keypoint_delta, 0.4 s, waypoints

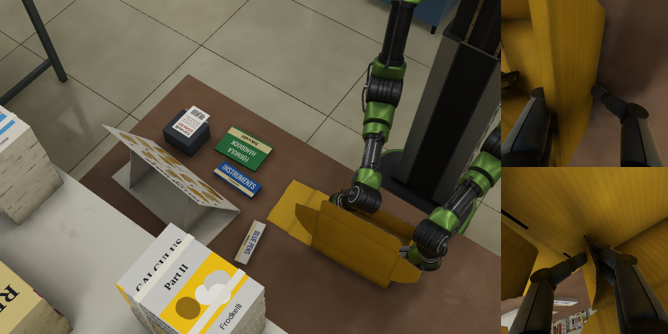R 197 1697 789, -20 93 -30, 46 -18 -87, 0, tips 0 -3 140, 12 10 148, -12 9 146. L 405 1703 699, -39 88 26, 74 47 -49, 5, tips 0 17 143, 12 -6 144, -12 -6 144. Base. Camera 1730, -3 85 52, 100 3 0

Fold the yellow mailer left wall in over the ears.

R502496505503501505503502505t500499500i500501500m500501500 L499496506508505491515512486t500471484i500516491m500516492 B500500500
